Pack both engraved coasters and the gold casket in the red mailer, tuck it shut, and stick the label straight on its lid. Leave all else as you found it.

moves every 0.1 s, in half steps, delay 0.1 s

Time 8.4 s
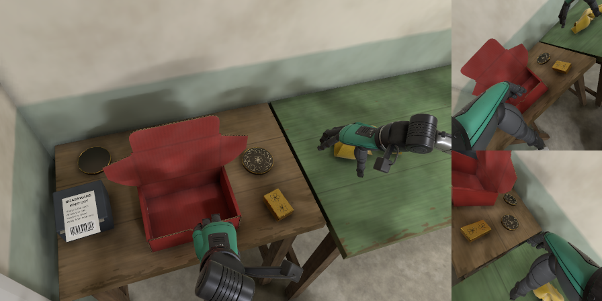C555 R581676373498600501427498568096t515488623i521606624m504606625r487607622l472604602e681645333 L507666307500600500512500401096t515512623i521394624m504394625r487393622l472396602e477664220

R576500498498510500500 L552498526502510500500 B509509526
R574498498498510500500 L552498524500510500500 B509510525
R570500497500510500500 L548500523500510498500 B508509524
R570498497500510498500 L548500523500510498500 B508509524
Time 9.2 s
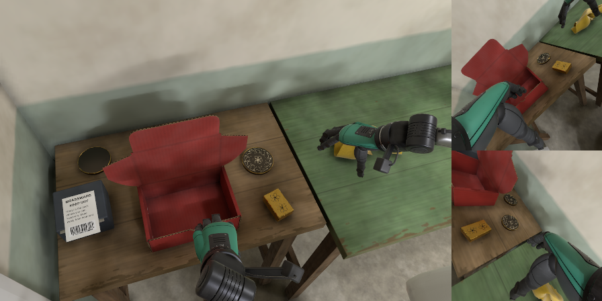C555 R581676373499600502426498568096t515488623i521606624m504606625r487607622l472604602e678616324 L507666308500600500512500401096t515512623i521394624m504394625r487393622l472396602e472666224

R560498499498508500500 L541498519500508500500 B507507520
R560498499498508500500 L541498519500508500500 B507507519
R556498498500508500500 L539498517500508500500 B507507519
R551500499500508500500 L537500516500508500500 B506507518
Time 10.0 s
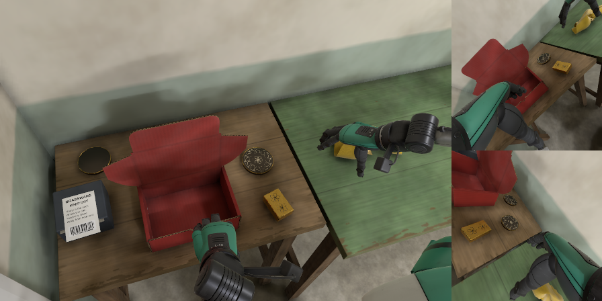C555 R581676373498600501427498568096t515488623i521606624m504606625r487607622l472604602e669604314 L506665307501600500512500401096t515512623i521394624m504394625r487393622l472396602e470667226

R535498500500504498500 L522500511500504500500 B505504512
R531498499498504500500 L522500511500504500500 B504504511
R527500500498504500500 L520498511 B503503510
R527500500500504500500 L519498508500502500500 B503503509
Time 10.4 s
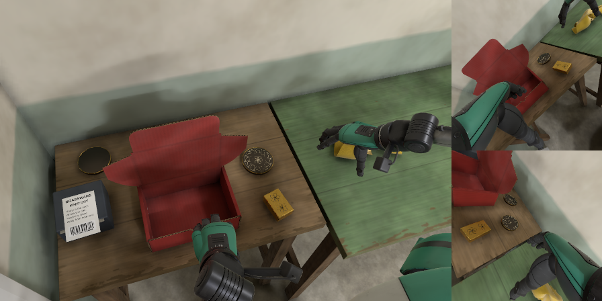C555 R581676373499600501426499568096t515488623i521606624m504606625r487607622l472604602e665601311 L506666307500600500512500401096t515512623i521394624m504394625r487393622l472396602e469666226

R523498499 L515498505500504500500 B503503507
R516500500500502500500 L509500504 B502502505
R510500500 L507500504 B501502504
R508500500 L507500504 B501501503
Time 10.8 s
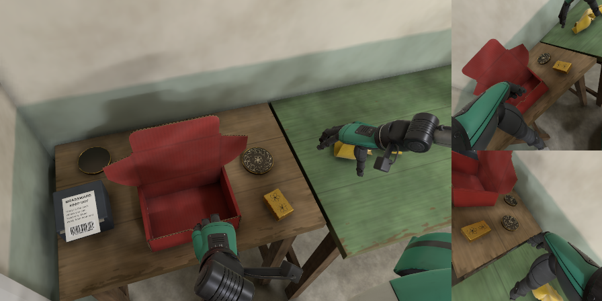C555 R581676373499600501426498568096t515488623i521606624m504606625r487607622l472604602e663601309 L506665307500600500512500401096t515512623i521394624m504394625r487393622l472396602e468666226

R506500499500502500500
hold
R502500500
hold
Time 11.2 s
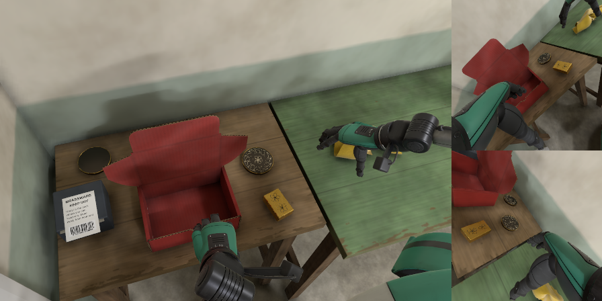C555 R581676373499600501427498568096t515488623i521606624m504606625r487607622l472604602e663600308 L506665307500600500512500401096t515512623i521394624m504394625r487393622l472396602e468666227

hold
hold
hold
Ri501500500r500493501l500499501
Ri502500500m501500500r500467498l502482507
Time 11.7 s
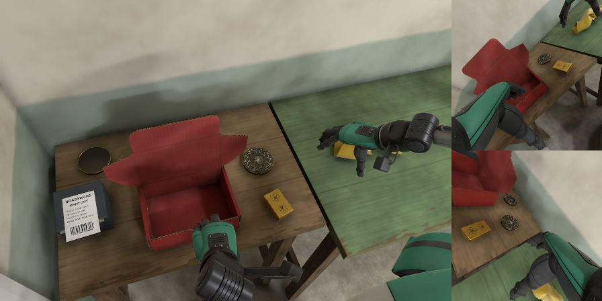C555 R581676373499600501427498568096t515488623i521606624m504606625r487607622l472604602e663600308 L506665307500600500512500401096t515512623i521394624m504394625r487393622l472396602e468666227

Rm502500500r502439474l505451500
Ri502500500m502500500r502445453l507437474
Rr504469452l505456454
Rr502494471
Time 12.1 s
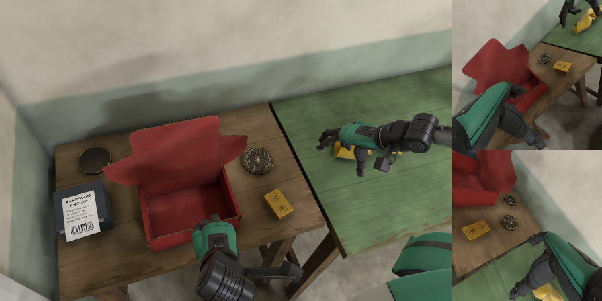C555 R581676373499600501427498568096t515488623i524605624m506606625r490541579l478539581e663600308 L506665307500600500512500401096t515512623i521394624m504394625r487393622l472396602e468666227

Rr500499488l501499482
Rr500500494l501500493
R484502507498496500500l501500496 L485500503
R452510522496486501500l501500498 L451500508504496499500
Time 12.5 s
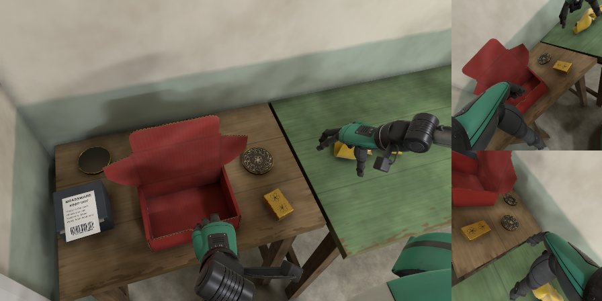C555 R581676373499600501427498568096t515488623i524605624m506606625r490540567l479538562e663600308 L506665307500600500512500401096t515512623i521394624m504394625r487393622l472396602e468666227

R420518536493476503500l500501499 L419502513507494497500
R402522544493470505500 L400504517509494498500
R395522546493468505500 L394504517509492498500
R395520548493466505500 L394502517511490498500
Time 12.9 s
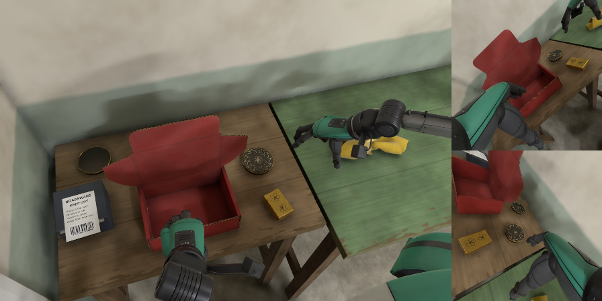C555 R562680381497600495414500552096t515488623i524605624m506606625r490540566l479539560e656613332 L487666311502600505517505402096t515512623i521394624m504394625r487393622l472396602e466667218

R395520548493464505500 L394502515513490499500
R395520546495466505500 L394502515517488498500
R392520542495470503500 L395504513517486498500
R391520539498474502500 L400504515515486497500
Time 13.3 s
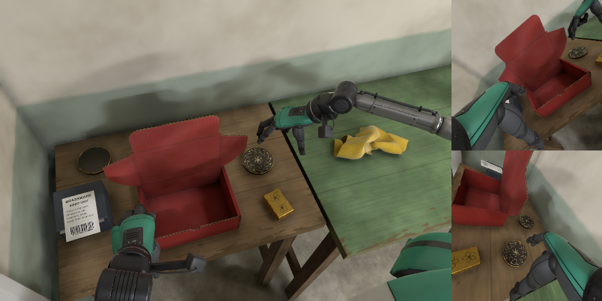C555 R543684389496599489405500532096t515488623i524605624m506606625r490540566l479539560e644630346 L468666313503599514524513404096t515512623i521394624m504394625r487393622l472396602e465667213

R389520537500478502500e381578547 L411502513513490499500
R388522533500482502500 L426502512508494500500
R389520529500486500500 L447502507506496501500
R388522524502490500500 L475500503
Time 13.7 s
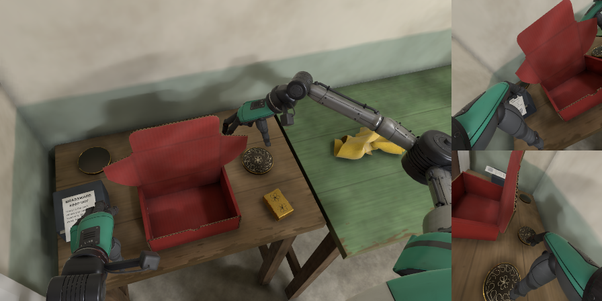C555 R520688396497599486401500517096t515488623i524605624m506606625r490540566l479539560e619647356 L450667316503598522530520407096t515512623i521394624m504394625r487393622l472396602e465667210

R390518525502492500500
R395518522
R403516520504498501500
R418514517504500501500
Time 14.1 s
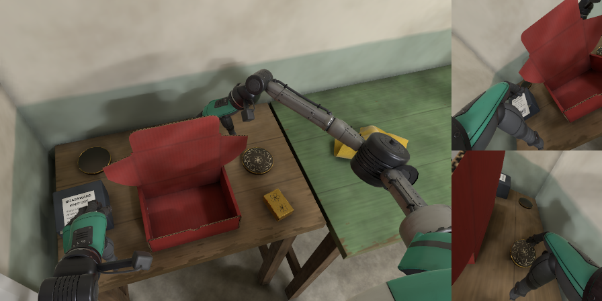C555 R498692400498599485401500511096t515488623i524605624m506606625r490540566l479539560e592652357 L448667316502597523530521407096t515512623i521394624m504394625r487393622l472396602e465667210

R444508512
R474502508
L502498500
hold
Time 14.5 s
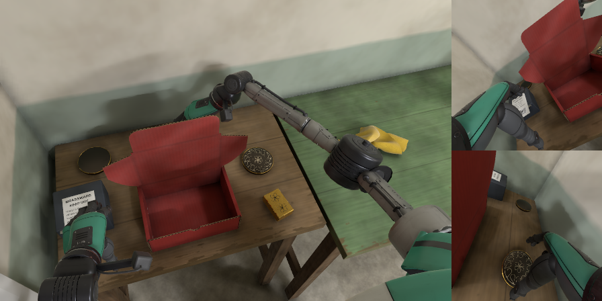C555 R488694402498599486401500511096t515488623i524605624m506606625r490540566l479539560e576650354 L448667316502597523530521407096t515512623i521394624m504394625r487393622l472396602e465667210

hold
hold
R500518500
R498534502
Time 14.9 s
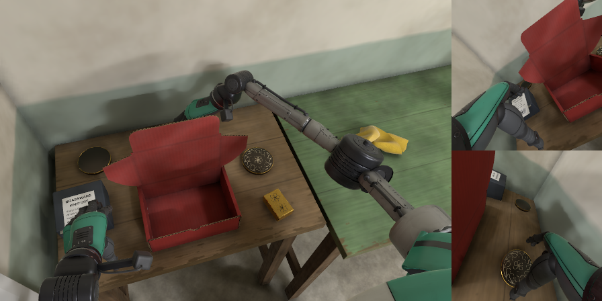C555 R488694402498599487401499512096t515488623i524605624m506606625r490540566l479539560e576650354 L448667316502597523530521407096t515512623i521394624m504394625r487393622l472396602e465667210

R498542502
R498536502498500500500
R500530500
R500520500t500503501i500494501m500497500
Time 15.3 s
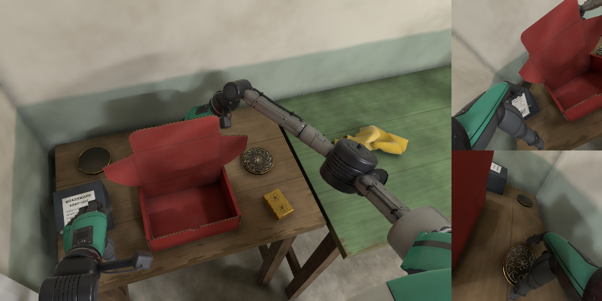C555 R487702403498599486401500512096t515488623i524605624m506606625r490540566l479539560e574652353 L448667316502597523530521407096t515512623i521394624m504394625r487393622l472396602e465667210

R500514500t500508501i500492501m500492500
R498508500t500512501i500493501m500488500
R500506500t500506500i500495500m500489500
R502506500t500498500i499500500m500494500
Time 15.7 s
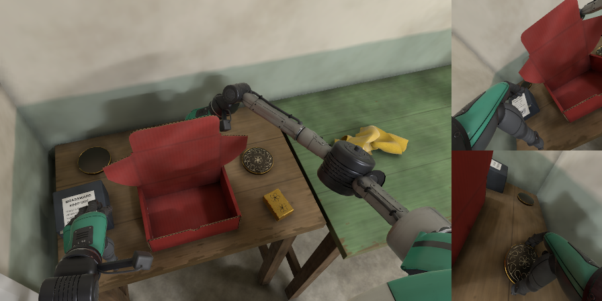C555 R487704403497599486401499512089t515496624i524599625m506600625r490540566l479539560e572652352 L448667316502597523530521407096t515512623i521394624m504394625r487393622l472396602e465667210

Rt500501501i500499500m500499501
R504506501t500513502i500496501m500496501r500500499l500500499
Rt500521501i500491501m500491501r500500497l500500497
Rt501525501i499488502m499487501l501500497
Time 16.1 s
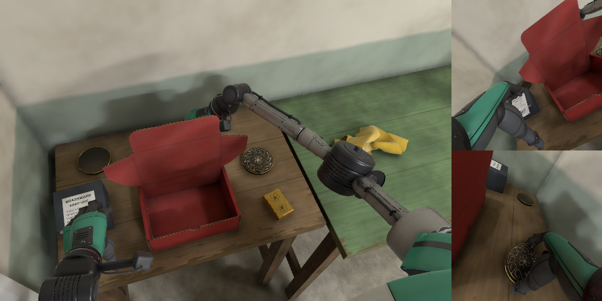C555 R487704403497599486401498512087t515497625i524599625m507599625r490540565l479539559e572653352 L448667316502597523530521407096t515512623i521394624m504394625r487393622l472396602e465667210

Rt501522501i499487502r500500497
R504498501r500500497l501501498
R504488501l501500498
R502470500m500487500r500500497l500500498
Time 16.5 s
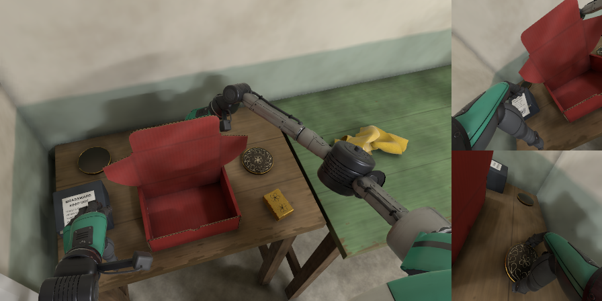C555 R487704403497599486401499512085t515498625i524598625m506598625r490540561l479540556e573653352 L448667316502597523530521407096t515512623i521394624m504394625r487393622l472396602e465667210

R506452499m500488500l500500498
R538446496500502500500m500489500r500501497l500500498e562492524
R573452494500504500500
R599456487500504500500r500501498l500501498
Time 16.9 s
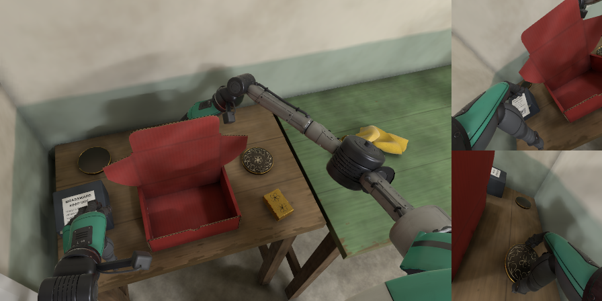C555 R494695403498599486401500513085t515497625i524598626m506598625r490541558l479540553e584651356 L448667316502597523530521407096t515512623i521394624m504394625r487393622l472396602e465667210

R604454482500504502500
R606456476498506502500
R603458472498508502500r499501499l500501499
R602458463498508502500
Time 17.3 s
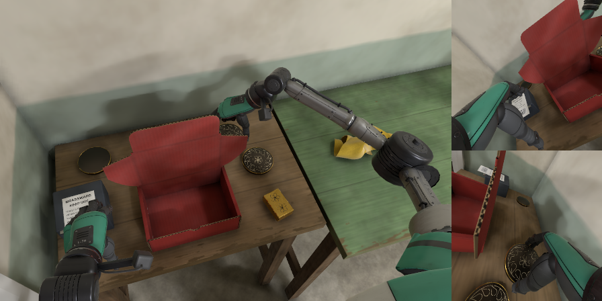C555 R513687399496599487401499517085t515497625i524598626m506598625r490541557l478541552e604651358 L448667316502597523530521407096t515512623i521394624m504394625r487393622l472396602e465667210

R600460457500510502500e622452478
R594464445500510502500e620436467
R585468431498512502500
R566472414497514503500
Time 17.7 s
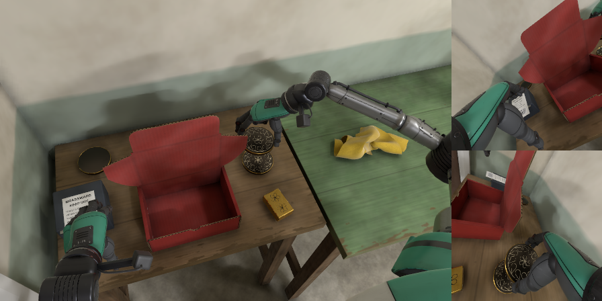C555 R534680388494599488403497525085t515497625i524598626m506598625r490542556l478542551e635638351 L448667316502597523530521407096t515512623i521394624m504394625r487393622l472396602e465667210

R543478401497516503500
R507488395498514502500
R472494397498514502500
R438498410498512500500
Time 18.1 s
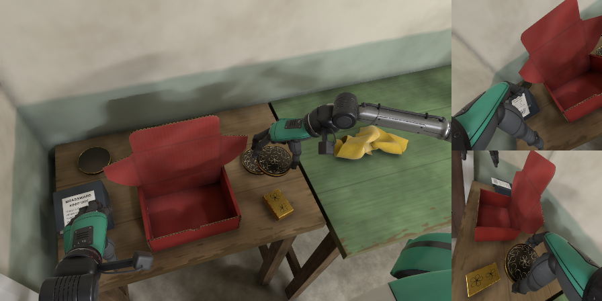C555 R539677370491599488406496534085t515497625i524598626m506598625r490542556l478542551e646627344 L449667316502597523530521407096t515512623i521394624m504394625r487393622l472396602e465667210

R418502425498508500500
R405504440498508498500
R398504451498508498500e393592548
R392502462498508498500e376582540
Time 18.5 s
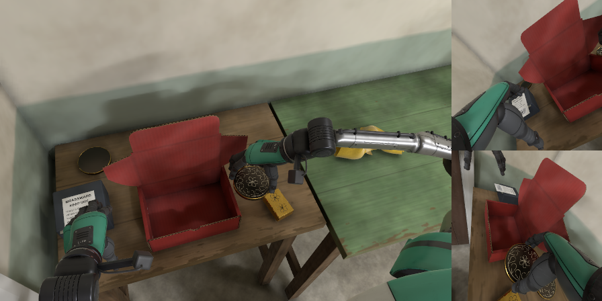C555 R522678355492599487408497540085t515497625i524598626m506598625r490542556l478542551e636638351 L448667316502597523530521407096t515512623i521394624m504394625r487393622l472396602e465667210

R390502469498508498500e371566529
R394502479500512498500
R401502486500514498500
R416502492500516498500
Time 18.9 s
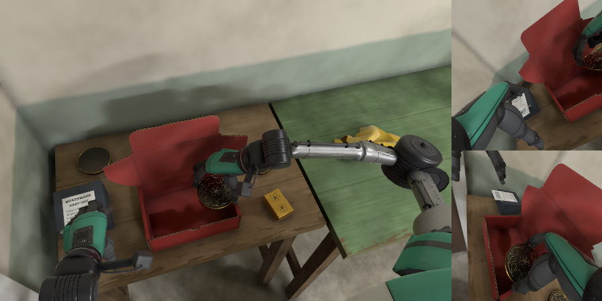C555 R498679349493599487412500548085t515497625i524598626m506598625r490542556l478542551e604654357 L448667316502597523530521407096t515512623i521394624m504394625r487393622l472396602e465667210

R433504495500514498500t502523500i498488501r500501499
R462502498502510500500
hold
hold
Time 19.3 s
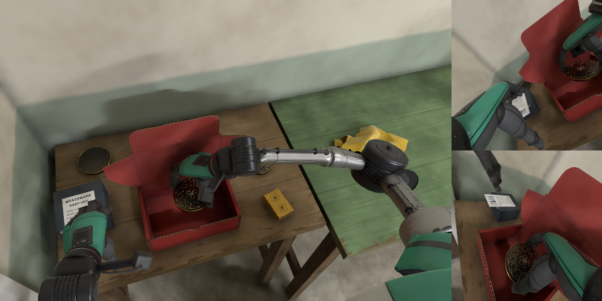C555 R488679348493599488416500554085t516498624i523598625m506598625r490543556l478542551e593656356 L448667316502597523530521407096t515512623i521394624m504394625r487393622l472396602e465667210

hold
hold
R500498500
R498498502t500522501m501489500
R493498503500498500500 B498502497
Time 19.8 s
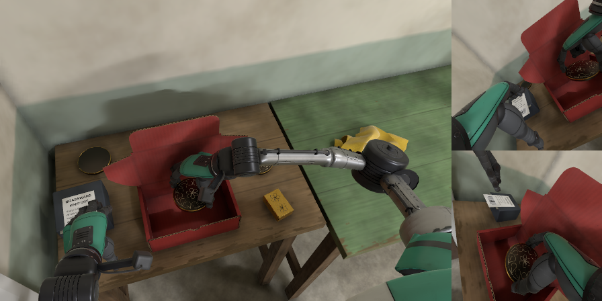C555 R489679348492599488416500554085t516498624i523598625m506598625r490543556l478542551e594656356 L448667316502597523530521407096t515512623i521394624m504394625r487393622l472396602e465667210

R487498503500496500500 B496504493
R481498502500496500500 B493506489
R475496501500496500500 B492507487
R472498504500494500500 B490508485
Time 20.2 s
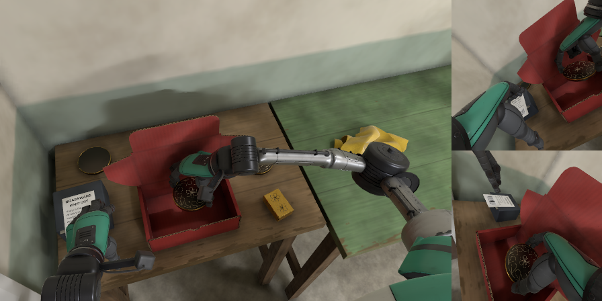C555 R488679349493599488416500554085t515497624i523597625m506597626r490543556l478542551e594656354 L450667317503597523529521407096t515512623i521394624m504394625r487393622l472396602e465667210

R468496505502492502500 B489509483
R466498507502492500500 B488510481
R466498505500492500500 B488510481
R466498505500494500500 B488509482
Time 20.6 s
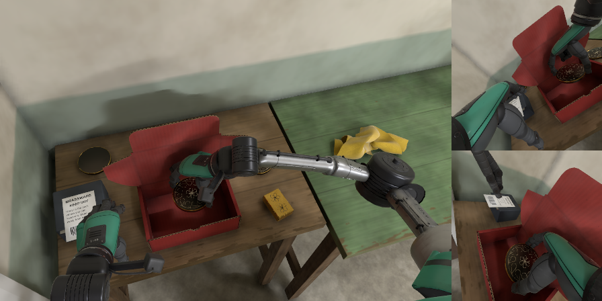C555 R488679349493599488416500554085t515497624i523597625m506597626r490543556l478542551e594656344 L456667317504597522524521405096t515512623i521394624m504394625r487393622l472396602e464667210

R470498508500494502500t500524501i500488502 B489509483
R474498507502494502500 B491508485
R478498505 B492507487
R483498502500498500500 B494505491
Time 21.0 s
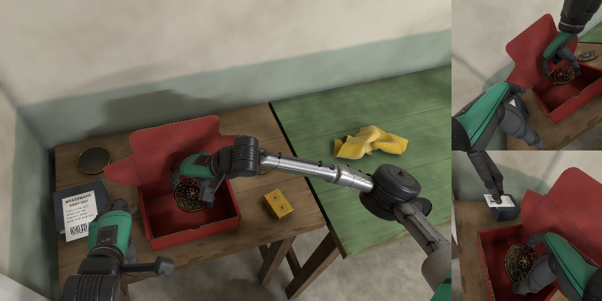C555 R488679348492599488416500554085t515497624i524597626m507598626r490543556l478542551e595656338 L461667317505597522519521404096t515512623i521394624m504394625r487393622l472396602e464667209

R491498502500498500500 B496503494
R496498501
hold
hold
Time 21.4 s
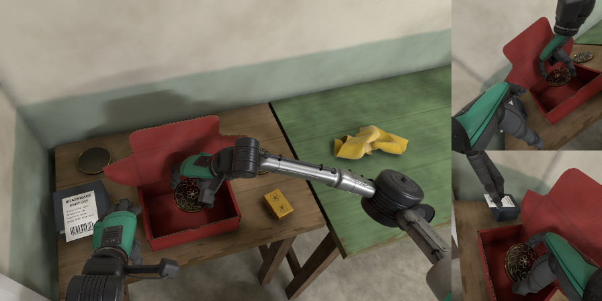C555 R489679348492599488416500554085t514497624i524597626m507598626r490543556l478542551e595656336 L462667317505597522518521404096t515512623i521394624m504394625r487393622l472396602e464667209

R500498498
hold
hold
hold
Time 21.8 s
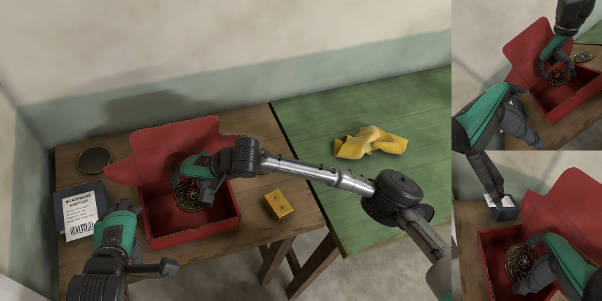C555 R489679348492599488416500554085t514497624i524597626m507598626r490543556l478542551e595656336 L462667317505597522518521404096t515512623i521394624m504394625r487393622l472396602e464667209

R502532500t502524501i498488501m500490499
R504564501
R506580499
R504572501500498500500
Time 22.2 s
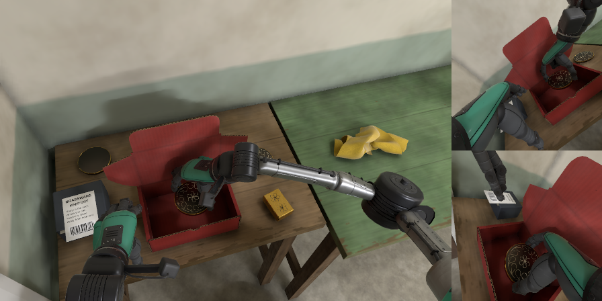C555 R489688349492599488416500554085t515497624i523598625m506598625r490543556l478542551e597660335 L462667317505597522518521404096t515512623i521394624m504394625r487393622l472396602e464667209

R502566498
R502558498
R502548498
R502538500
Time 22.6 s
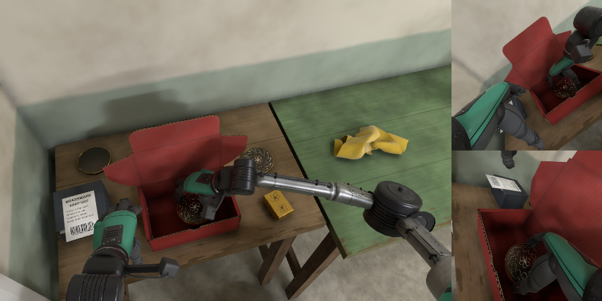C555 R490701349492599488415500553085t515498624i523598625m506598625r490543556l478542551e598665333 L462667317505597522518521404096t515512623i521394624m504394625r487393622l472396602e464667209

R502522498
hold
hold
hold
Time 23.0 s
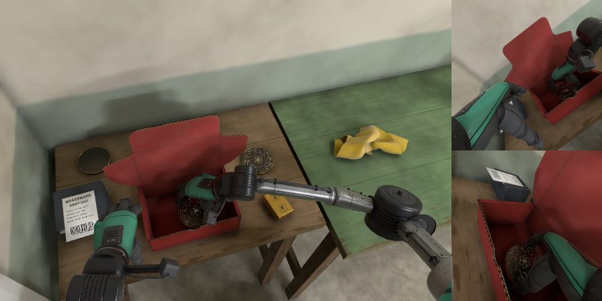C555 R490704349491599489416499554085t515498624i523598625m506598624r490543556l478542551e599666332 L462667317505597522518521404096t515512623i521394624m504394625r487393622l472396602e464667209

R502504500t501512501i500494501m500495500
R502500500t500501500i500501500m500500501
Rt500499500m500501500
R500498500t500498500i500501500m500502500
R500496500t500498500i500502500m500502500
